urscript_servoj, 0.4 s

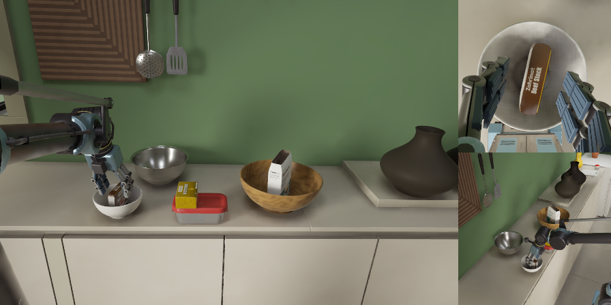R joints -4 -11 105 -5 70 16, 776 12 100, 33 -6 -94, -19 -98 0, 68. Camera -113 -283 591, 92 -6 -38, -5 -100 4
servoj([-0.0656, -0.1868, 1.8402, -0.0927, 1.2272, 0.2712])
rq_move(110)

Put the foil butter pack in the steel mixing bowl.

servoj([0.0491, -0.2739, 1.6733, -0.0349, 1.2209, 0.1027])
